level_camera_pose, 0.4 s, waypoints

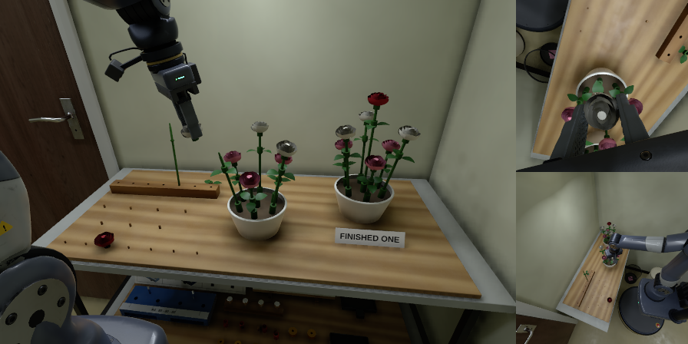R -137 185 526, 18 98 8, -50 2 86, 34. Base. Camera 477, -2 48 88, 100 4 0
R466546381518598508450502586034 B500500500

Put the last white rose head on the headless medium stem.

R475546382520598509450503586032
